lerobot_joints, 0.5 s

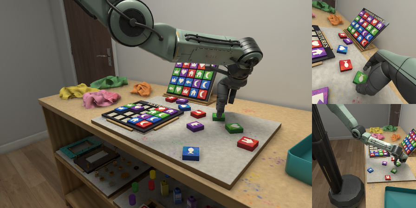R joints 32 37 44 38 -73 -66, 671 -207 57, -8 15 -98, 88 48 0, 33, tips 20 20 149, 19 92 150, 8 52 89, -13 48 79. Torso joints 798. Base. Camera -26 -542 348, 68 65 -33, 68 -73 -5
{"j1.pos": 31.8, "j2.pos": 36.6, "j3.pos": 44.4, "j4.pos": 38.4, "j5.pos": -73.0, "j6.pos": -66.4, "grip.pos": 29, "thumb_x.pos": 19.6, "thumb_y.pos": 19.9, "thumb_z.pos": 148.8, "index_x.pos": 19.5, "index_y.pos": 92.3, "index_z.pos": 149.9, "middle_x.pos": 7.7, "middle_y.pos": 52.4, "middle_z.pos": 89.4, "ring_x.pos": -13.2, "ring_y.pos": 48.3, "ring_z.pos": 79.5, "t1.pos": 798.4, "forward.pos": 0.0, "left.pos": 0.0, "turn_left.pos": 0.0}

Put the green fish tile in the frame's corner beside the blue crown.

{"j1.pos": 31.9, "j2.pos": 38.1, "j3.pos": 38.5, "j4.pos": 39.3, "j5.pos": -69.5, "j6.pos": -69.3, "grip.pos": 21, "thumb_x.pos": 19.6, "thumb_y.pos": 26.7, "thumb_z.pos": 148.8, "index_x.pos": 19.6, "index_y.pos": 85.6, "index_z.pos": 149.9, "middle_x.pos": 7.4, "middle_y.pos": 52.5, "middle_z.pos": 88.9, "ring_x.pos": -13.5, "ring_y.pos": 48.4, "ring_z.pos": 79.1, "t1.pos": 798.4, "forward.pos": 0.0, "left.pos": 0.0, "turn_left.pos": 0.0}
